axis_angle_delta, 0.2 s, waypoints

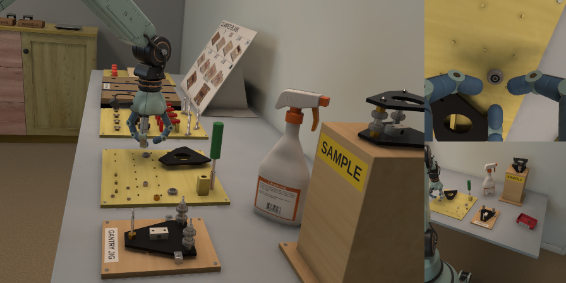R 500 197 37, 0 0 -100, 46 89 0, 31, tips 0 -24 132, 20 12 132, -20 12 132. Base. Camera 204 -803 440, 41 84 -34, 91 -40 10

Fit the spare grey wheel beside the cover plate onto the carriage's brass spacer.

position: 0.0 0.0 -0.9; gripper: 3.2; thumb: 0.0 0.1 0.0; index: 0.0 0.0 0.0; middle: 0.0 0.0 0.0
base: 0.0 0.0 0.0
